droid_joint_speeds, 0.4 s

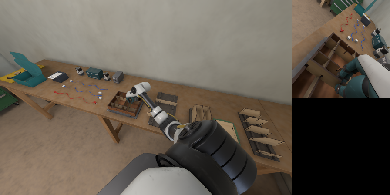R joints 21 23 86 42 -71 -33, 546 -322 73, 8 1 -100, 86 51 7, 0, tips 15 40 124, 23 54 126, 6 54 125, -10 43 56, -22 42 51. Torso joints 451. Base. Head -42 46. Camera 51 -57 704, 52 -46 -72, -66 -75 0

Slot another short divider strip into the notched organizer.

[-0.02, -0.01, 0.00, -0.01, 0.03, -0.01, 1.00, 0.000, 0.000, 0.000, 0.000, 0.000, 0.000, 0.000, 0.000, 0.000, 0.000, 0.000, 0.000, 0.000, 0.000, 0.000, 0.000, 0.000, 0.000, 0.000, 0.00, 0.00]
